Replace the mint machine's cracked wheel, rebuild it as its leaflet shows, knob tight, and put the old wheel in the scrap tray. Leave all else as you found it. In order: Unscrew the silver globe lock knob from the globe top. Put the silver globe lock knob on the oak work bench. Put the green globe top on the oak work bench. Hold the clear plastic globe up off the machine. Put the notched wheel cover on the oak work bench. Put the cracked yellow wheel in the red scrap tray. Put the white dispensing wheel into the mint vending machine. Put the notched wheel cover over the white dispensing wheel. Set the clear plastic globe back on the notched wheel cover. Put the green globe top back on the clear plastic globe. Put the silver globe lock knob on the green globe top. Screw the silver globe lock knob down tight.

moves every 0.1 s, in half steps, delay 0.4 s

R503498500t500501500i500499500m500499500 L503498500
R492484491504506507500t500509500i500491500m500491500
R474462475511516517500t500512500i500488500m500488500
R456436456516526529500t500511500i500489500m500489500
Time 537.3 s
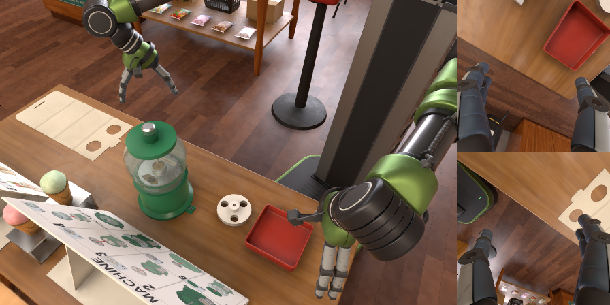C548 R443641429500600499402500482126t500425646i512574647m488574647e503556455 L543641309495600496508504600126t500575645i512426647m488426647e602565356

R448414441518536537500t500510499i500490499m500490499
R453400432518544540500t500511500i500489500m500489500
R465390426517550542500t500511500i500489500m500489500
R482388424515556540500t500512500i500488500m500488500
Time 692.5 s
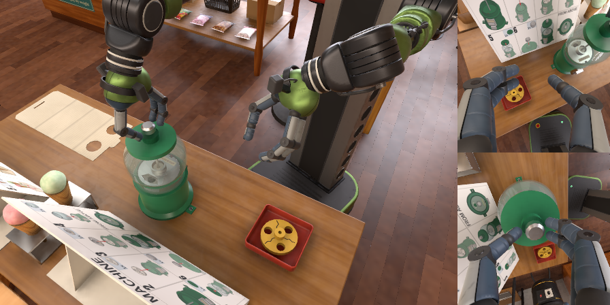C548 R457615367510599513561484578030t500476646i512522647m488523647e506554449 L514608348447579468448500586044t500531645i512470647m488470647e608576417

R500498506500634500500t500531484i500475489m500475490
R498498507500652500500t500536479i500472487m500473488
R500496508500658500500m500475488
R503496509500660503500t500533481
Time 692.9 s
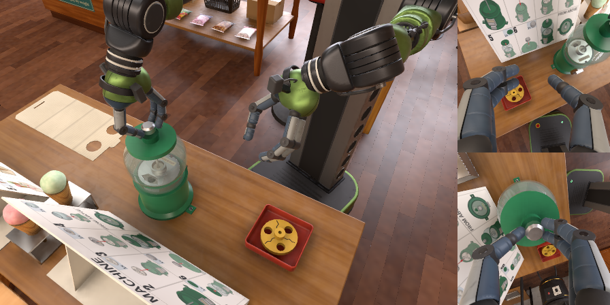C548 R457615367513599510576483563022t500480645i512518647m488518646e506554448 L514608348447579468448500586044t500531645i512470647m488470647e608576417

R504496507501662501500i500472487
R504496507501662501500
R505496506501662501500
R505496506503660500500
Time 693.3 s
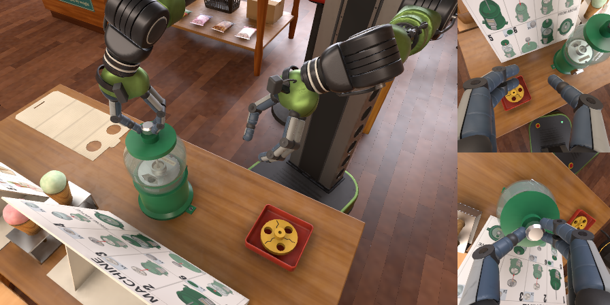C548 R457616368517598495596483478018t500482644i512517646m488517646e505550444 L514609348447579468448500586044t500531645i512470647m488470647e608576417

R507496505503660500500
R507496505501660499500
R506496503501662499500
R507496502501662499500
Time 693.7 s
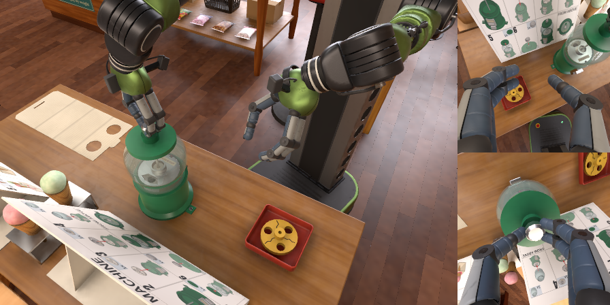C548 R457616368509598485555483418018t500482644i512517646m488517646e502543437 L514608348447579468448500586044t500531645i512470647m488470647e608576417

R506496500501662499500
R506496500500662497500
R504496499500662497500
R504496499497662497500
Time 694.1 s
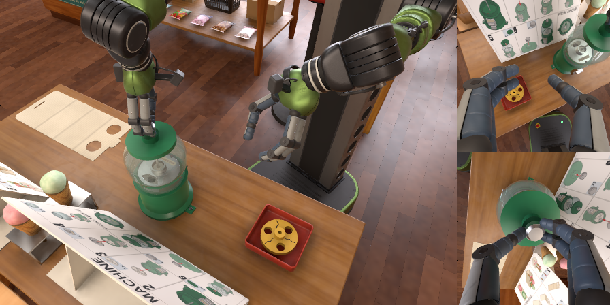C548 R458616368495598484474483405018t500482644i512517646m488517646e497534433 L514608348447579468448500586044t500531645i512470647m488470647e608576417

R503496497497662497500
R501496499497662497500
R500496497497662497500
R500496497497662497500
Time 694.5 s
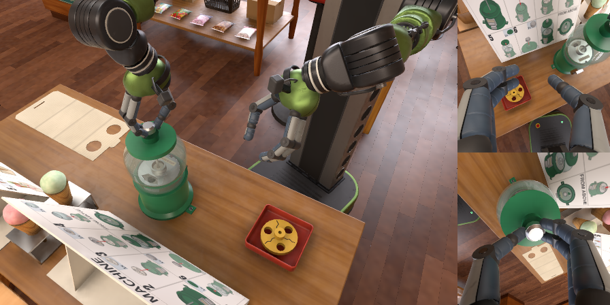C548 R458616368483598495407483467018t500482644i512517646m488517646e495536435 L514608348447579468448500586044t500531645i512470647m488470647e608576417

R499496499497662500500
R497496500497662500500
R497496500497662500500
R496496501497662500500
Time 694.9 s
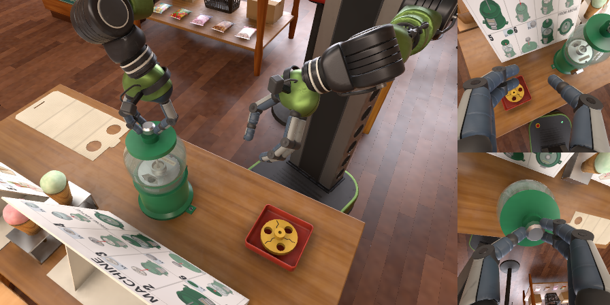C548 R458616367485598510414483548018t500482644i512517646m488517646e497544442 L514609347447579468448500586044t500531645i512470647m488470647e608576417

R497496503496662501500
R497496503496654501500
R497496503496612501500
R500496503497566503500
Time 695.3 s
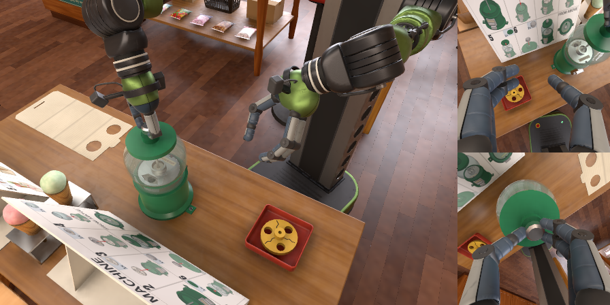C548 R458616367496598517471482594018t500482644i512517646m488517646e501551447 L514609347447579468448500586044t500531645i512470647m488470647e608576417

hold
Rt500532483m500474488
hold
hold
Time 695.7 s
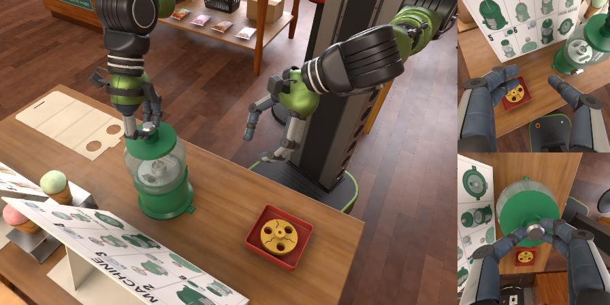C548 R457616367507599515535483592018t500482644i512517646m488517646e505554449 L514609348447579468448500586044t500531645i512470647m488470647e608576417

Rt500525488i500479491m500480491
R503496503500498500500t500509497i500492498m500493498
R503496503500494500500t500499500i500501500m500501500
R501496501499484499500t500498500i500502500m500502500
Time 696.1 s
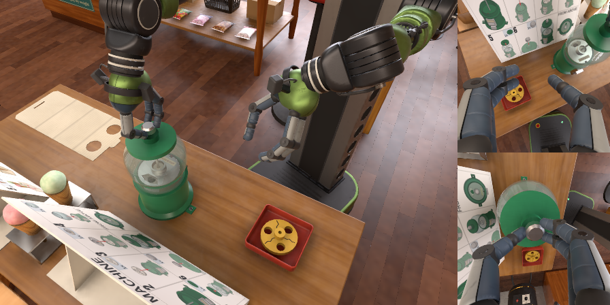C548 R457616367506599515539484590018t500482644i512517646m488517646e505554449 L514609348447579468448500586044t500531645i512470647m488470647e608576417

R503496503500446500500t500498500i500503500m500503500
R504498502500402500500t500497500i500503500m500504500
R506498503500366500500t500494500i500507499m500508500
R506498503499348499500t500492501i500505500m500506501
R504498502499342499500t500493501i500504500
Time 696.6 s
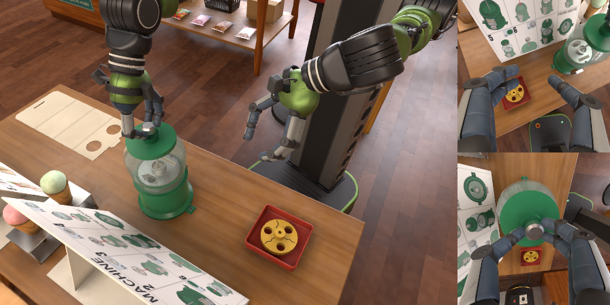C548 R457616367505599515532484593024t500479644i512520647m488519646e505554449 L514608348447579468448500586044t500531645i512470647m488470647e608576417

R504496502497340497500t500498501
R504496502497340497500t500501500m500501500
R504496504497340497500t500502500
R505498506499340499500
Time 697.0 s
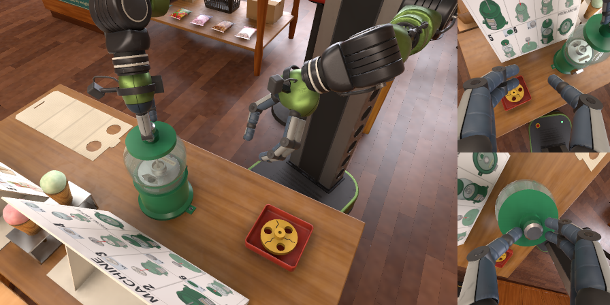C548 R458616368493598516460482590037t500471645i512526646m488526647e501551447 L514608348447579468448500586044t500531645i512470647m488470647e608576417

R504498507500340497500
R504496507501340499500
R503496506501340499500
R504496507501340499500
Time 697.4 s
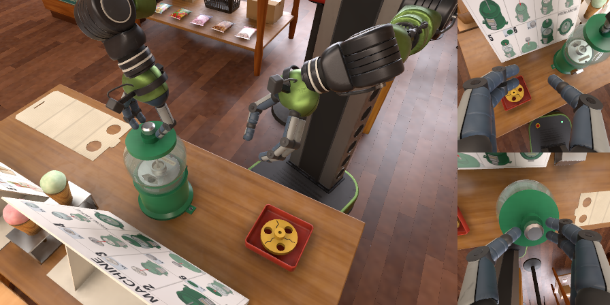C548 R458616368483598503403483519037t500472645i512526646m488526647e497544442 L514608348447579468448500586044t500531645i512470647m488470647e608576417

R503496509501340499500
R503496509503340497500
R500496508503340500500
R500496506503340500500
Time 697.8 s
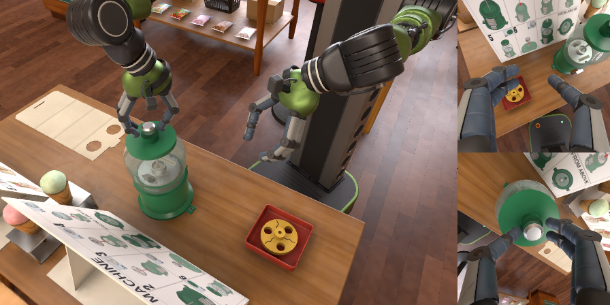C548 R457616368485598491416482448037t500472645i512526646m488526647e495535435 L514608348447579468448500586044t500531645i512470647m488470647e608576417

R500496506503338500500
R498496507503340500500
R497496506501340501500
R498498504501340501500
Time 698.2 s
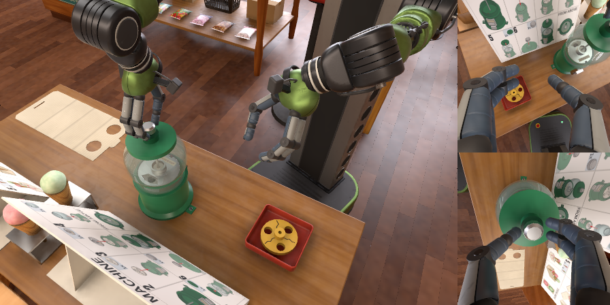C548 R457616368499598483495483402037t500472645i512526646m488526647e497535433 L514608348447579468448500586044t500531645i512470647m488470647e608576417

R499498501500338503500
R499498501500338503500
R499498501500340503500
R499498501500340503500
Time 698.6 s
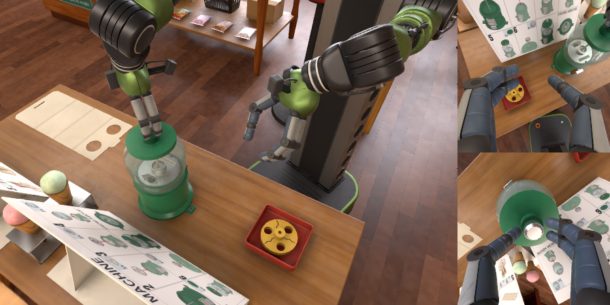C548 R457615368511598487563482424037t500472645i512526646m488526647e502543437 L514608348447579468448500586044t500531645i512470647m488470647e608576417

R500498500500340503500
R500498500497340503500
R499498499497348503500
R499498499497388503500
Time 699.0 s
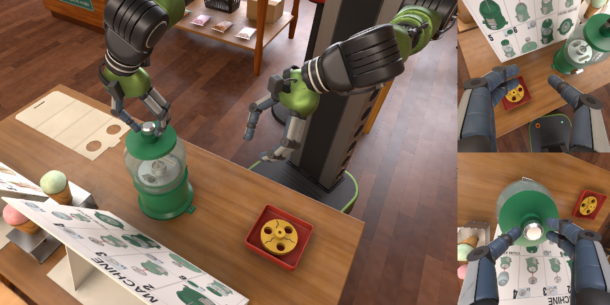C548 R457616367518598500598482499037t500472645i512526646m488526647e505550444 L514608348447579468448500586044t500531645i512470647m488470647e608576417

R499498499497434503500
hold
R500498503
hold
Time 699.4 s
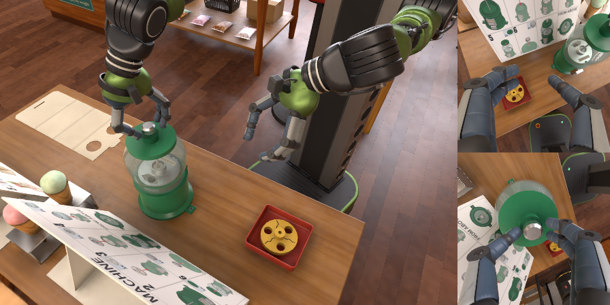C548 R457616367512598512569483570037t500472645i512526646m488526647e506554448 L514608348447579468448500586044t500531645i512470647m488470647e608576417

hold
R501498504500502500500t500504500i500496500m500496500
R501500504500504500500t500511500i500489500m500489500
R503500503500506500500t500503500i500498500m500497500
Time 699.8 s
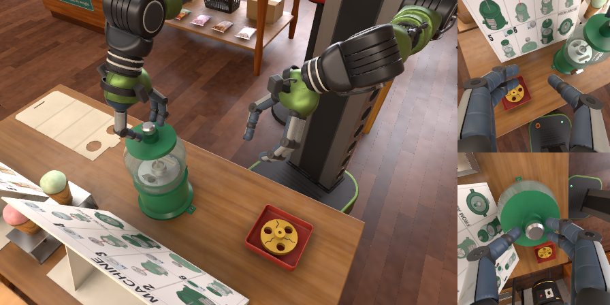C548 R457615367510599513560484578037t500472645i512526646m488526647e506554449 L514608348447579468448500586044t500531645i512470647m488470647e608576417

R503500503500516500500t500514495i500489496m500488496
R501498504500554500500t500499500i500495500m500499500
R500498506500598500500t500513496i500490497m500490497
R498496507500634500500t500525489i500482494m500480493
R498498507500652500500t500536480i500475488m500471487
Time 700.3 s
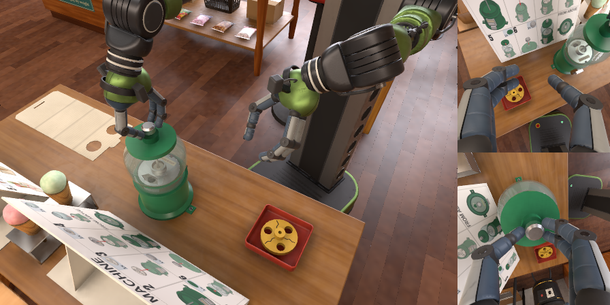C548 R457616367510599512562484577025t500478645i512520647m488520647e506554449 L514608348447579468448500586044t500531645i512470647m488470647e608576417

R500498506500658500500
R501496507500660503500m500472487
R503496506501660501500t500532482
R504496507503662503500
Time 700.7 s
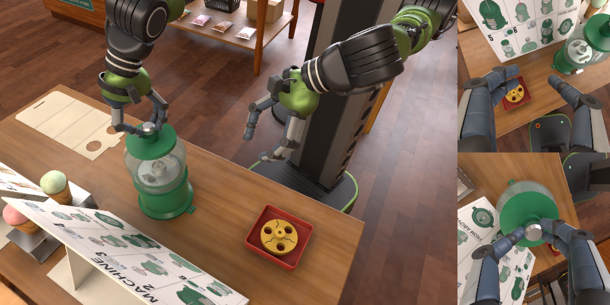C548 R457616368516599506591483539019t500481644i512516646m488518646e506553446 L514608348447579468448500586044t500531645i512470647m488470647e608576417

R503496506503662500500
R504496504503662500500
R504496504503662500500
R506496503503662500500
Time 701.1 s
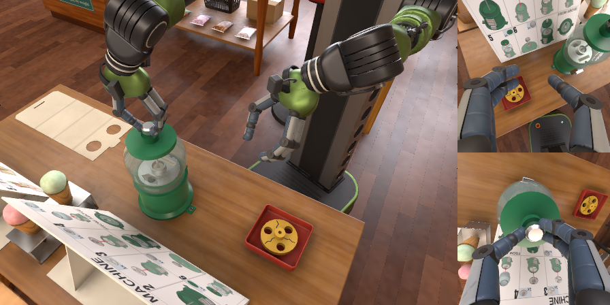C548 R457616368516598492589482458018t500482644i512516645m488518646e504547441 L514608348447579468448500586044t500531645i512470647m488470647e608576417

R506496503503660500500
R506496503501660499500
R504496502500662497500
R504496502500662497500
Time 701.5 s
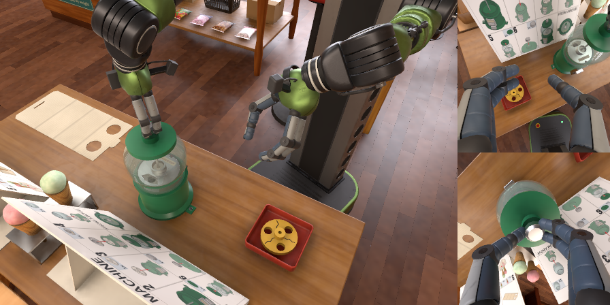C548 R458616368502599483516483403018t500482643i512516645m488518646e499537434 L514608348447579468448500586044t500531645i512470647m488470647e608576417

R504496499500662497500
R504496499500662497500
R501496499497662497500
R501496499497662497500
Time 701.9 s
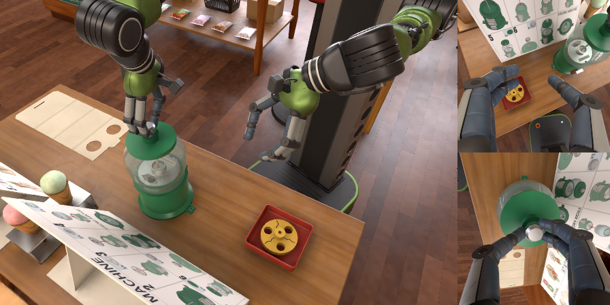C548 R458616368490599486446483418018t500482643i512515645m488518646e496533433 L514608348447579468448500586044t500531645i512470647m488470647e608576417

R501496499496662498500
R500496500496662498500
R500496500496662498500
R499496499496662498500
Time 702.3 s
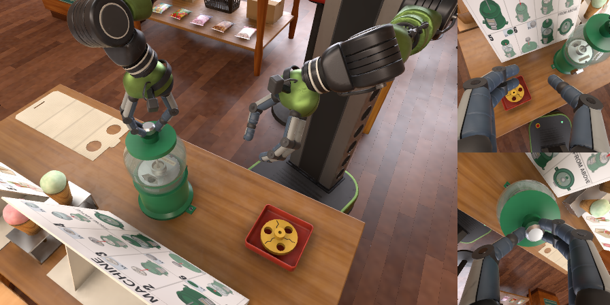C548 R458616367483598499402483487018t500482643i512515645m488518646e496540438 L514608347447579468448500586044t500531645i512470647m488470647e608576417

R499496501497662500500
R499496501497662500500
R497496503496662501500
R497496503496654501500
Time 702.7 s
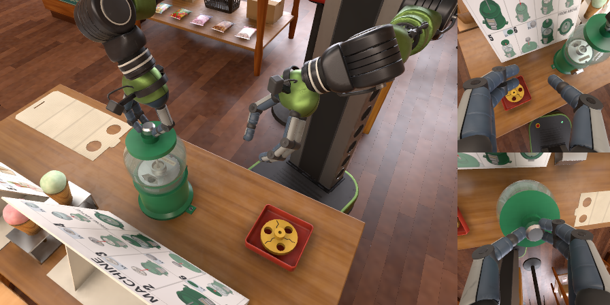C548 R458616367488598512426483565018t500482643i512516645m488518646e499548445 L514609347447579468448500586044t500531645i512470647m488470647e608576417

R499496501497614503500
hold
hold
R501496501499510501500
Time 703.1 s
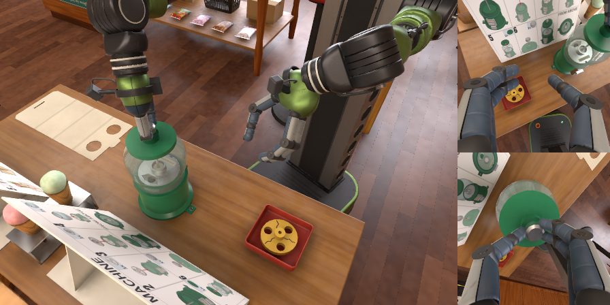C548 R457616367503598517512483598018t500482644i512515645m488518646e503553449 L514609347447579468448500586044t500531645i512470647m488470647e608576417

hold
Rt500532483m500471486
hold
Rt500525488i500482492m500478490
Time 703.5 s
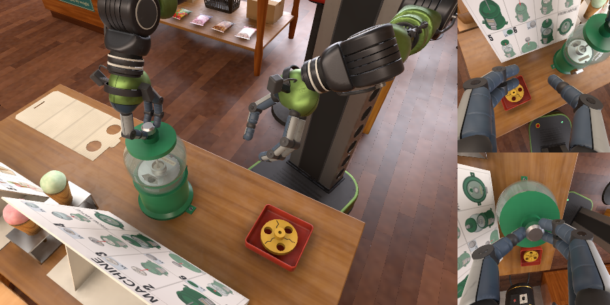C548 R457616367507599515539483591018t500482643i512515645m488518646e505554449 L514608348447579468448500586044t500531645i512470647m488470647e608576417

Rt500509497i500493498m500492498
R501496501500496500500t500499500i500501500m500501500
R501496501500494500500t500498500i500502500m500502500
R504496502500484500500t500497500i500503500m500503500
R504498502500446500500t500497500i500503500m500503500
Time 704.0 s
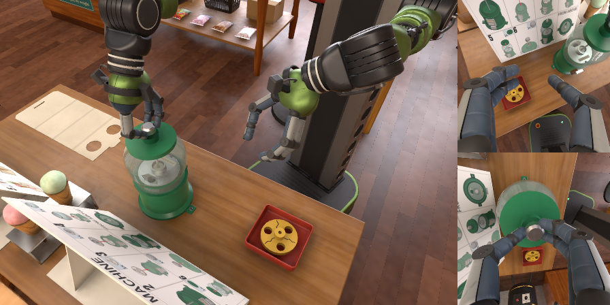C548 R457616367507599515539484590019t500481644i512516646m488518646e505554449 L514608348447579468448500586044t500531645i512470647m488470647e608576417

R506498503500402500500t500494501i500507500m500506500
R506498503500366500500t500494501i500508500m500505500
R506498503499350501500i500506500
R504498502497342500500t500499500i500503500
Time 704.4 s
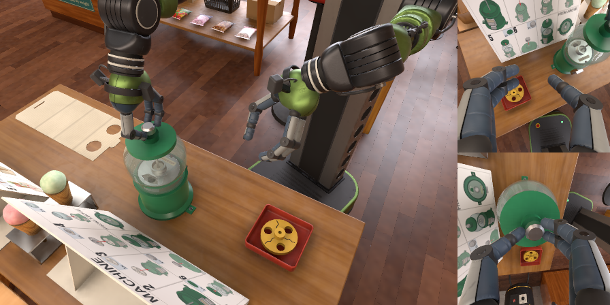C548 R457616367506599515531484594026t500478644i512520646m488522646e505554449 L514608348447579468448500586044t500531645i512470647m488470647e608576417

R506498503499340499500
R504496502497340497500
R506496503500340497500t500500501
R504496504500340497500
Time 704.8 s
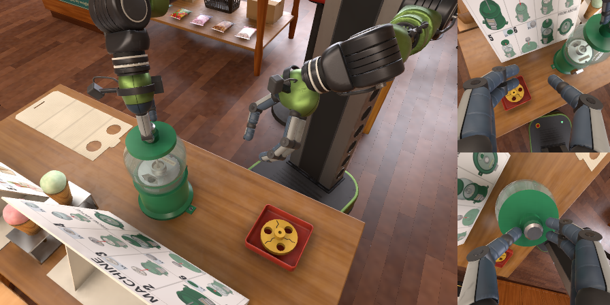C548 R458616368493598516460482590037t500472645i512527646m488526647e501551447 L514608348447579468448500586044t500531645i512470647m488470647e608576417

R504496507500340497500
R504496507500340497500
R504496507500340497500
R503496509501340499500
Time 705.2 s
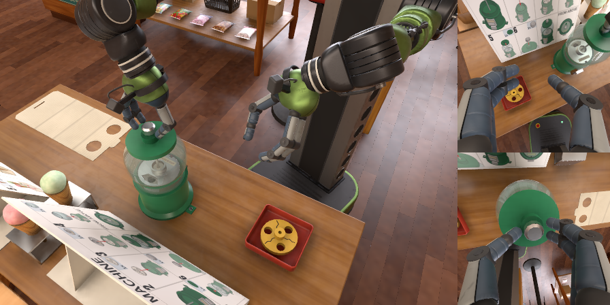C548 R458616367483598504403482519037t500473646i512527646m488527647e497544441 L514608348447579468448500586044t500531645i512470647m488470647e608576417

R503496509501340499500
R503496509501340499500
R500496508503340500500
R500496506503340500500
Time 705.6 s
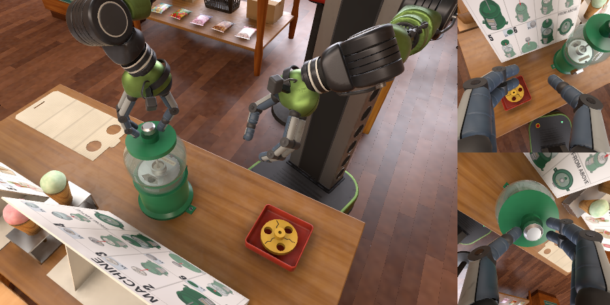C548 R457616368485598491416482448037t500473646i512527646m488527647e495535435 L514608348447579468448500586044t500531645i512470647m488470647e608576417

R500496506503340500500
R500498506503340500500
R497498506501338501500
R498498504501338501500
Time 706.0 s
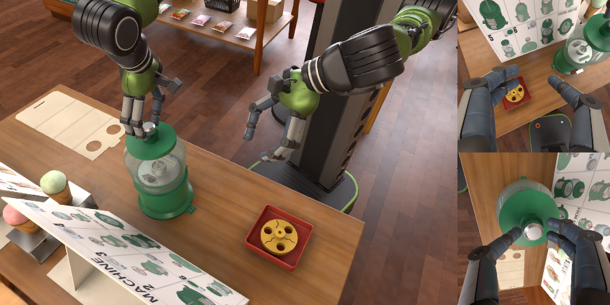C548 R457616368497598483484482403037t500473646i512527646m488527647e497535433 L514608348447579468448500586044t500531645i512470647m488470647e608576417

R497498503500338503500
R499498501500340503500
R499498501500340503500
R499498501500340503500
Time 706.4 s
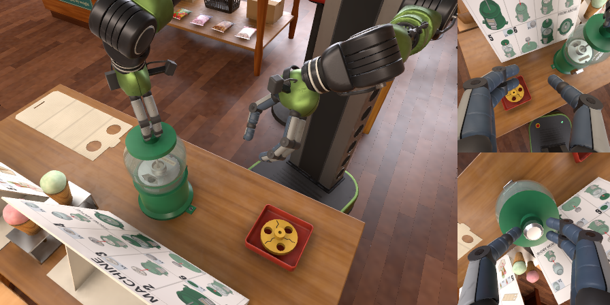C548 R457616368513598488571482432037t500473646i512527646m488527647e502543437 L514608348447579468448500586044t500531645i512470647m488470647e608576417

R500498500498340504500
R500498500497340503500
R501498499497348503500
R499498499497388503500
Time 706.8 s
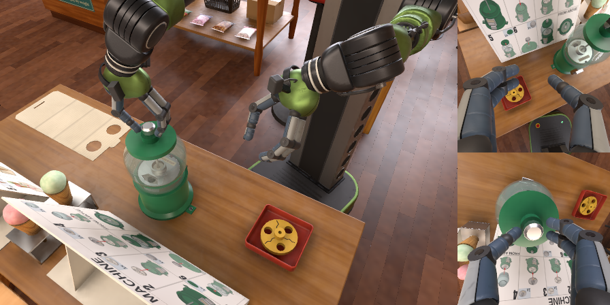C548 R457616367518598500598482499037t500473646i512527646m488527647e505550444 L514608348447579468448500586044t500531645i512470647m488470647e608576417

R499498499497434503500
R497498500
hold
hold
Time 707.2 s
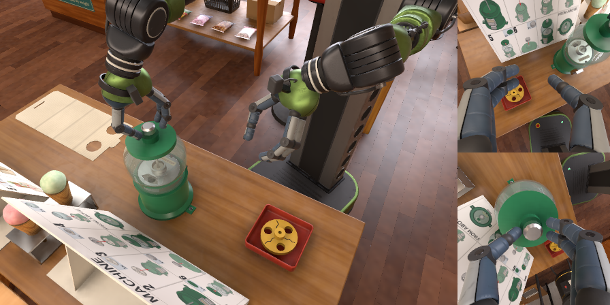C548 R458616367512599512569483570037t500473646i512527646m488527647e506554448 L514608348447579468448500586044t500531645i512470647m488470647e608576417

hold
R501498504500502500500t500505500i500497501m500496500
R501498504500504500500t500511500i500489501m500488500
R501498504500506500500t500508500i500489500m500489500
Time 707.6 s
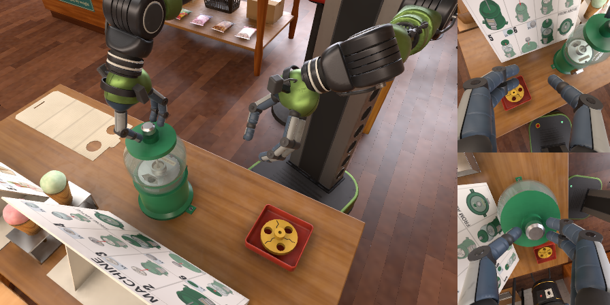C548 R457616367510599513560484578037t500473646i512527646m488527647e506554449 L514608348447579468448500586044t500531645i512470647m488470647e608576417

R501498504500516500500t500506500i500494500m500495500
R501498504500554500500t500502499
R500500506500598500500t500515494i500490496m500490496
R500500506500634500500t500526487i500481492m500481492
R498498507500652500500t500530484i500478490m500478490
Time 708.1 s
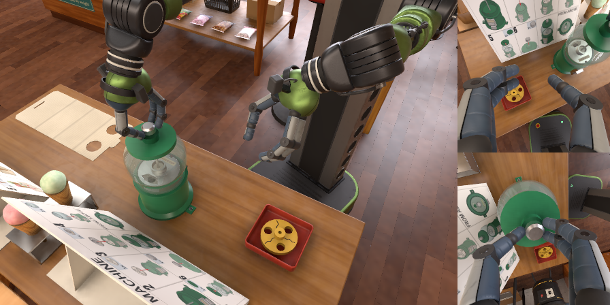C548 R457616367510599512563484576023t500479646i512519647m488519647e506554449 L514608348447579468448500586044t500531645i512470647m488470647e608576417

R500498508500658500500t500530484i500478490
R503496509501660501500t500531483i500476489m500476489
R504496507501662501500t500532482i500474488m500475488
R505496509503662503500t500533481m500474488
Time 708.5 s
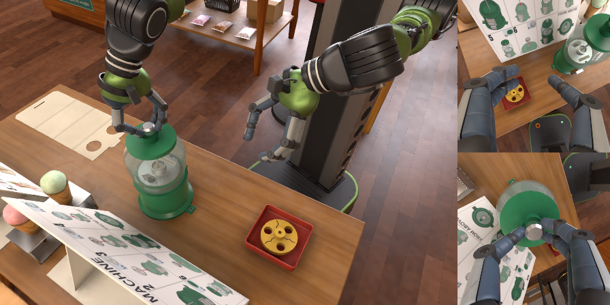C548 R457616367516599506591483539019t500481645i512518646m488517646e506553446 L514609347447579468448500586044t500531645i512470647m488470647e608576417

R505496506501662501500
R507496505503660500500i500473488
R507496505503660500500
R508496503501660499500
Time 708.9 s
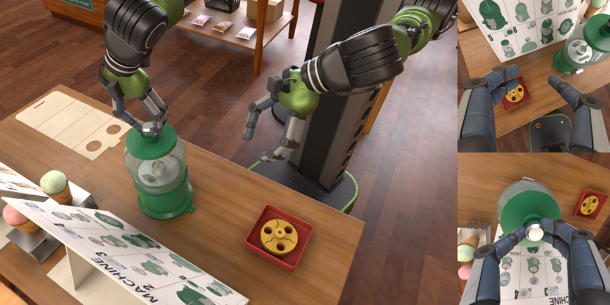C548 R457616368516598492589482457018t500482644i512518646m488517646e504547440 L514608348447579468448500586044t500531645i512470647m488470647e608576417

R507496502501662499500
R507496502501662499500
R506494500501662499500
R506496500500662497500
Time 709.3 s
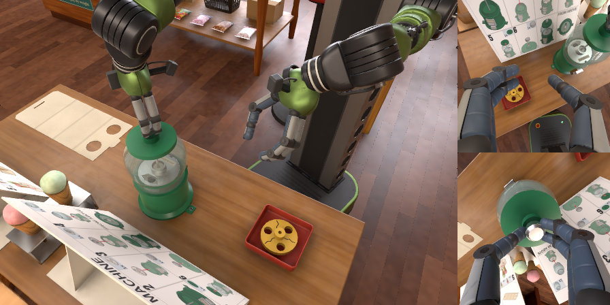C548 R457616368504599483526483405018t500483644i512518646m488517646e499537434 L514608348447579468448500586044t500531645i512470647m488470647e608576417

R504496499500662497500
R503496497497662497500
R503496497497662497500
R502496496497662497500
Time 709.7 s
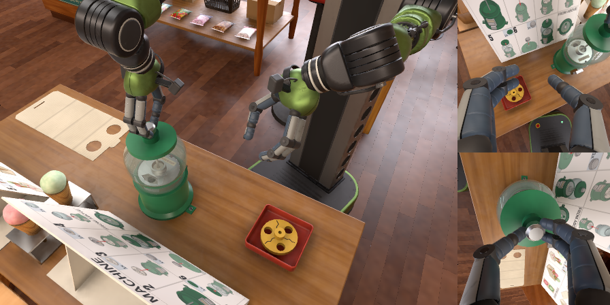C548 R458616368489599487446483418018t500483644i512518646m488517646e496533433 L514608348447579468448500586044t500531645i512470647m488470647e608576417

R500496497497662497500
R499496499499662499500
R499496499497662500500
R497496500497662500500
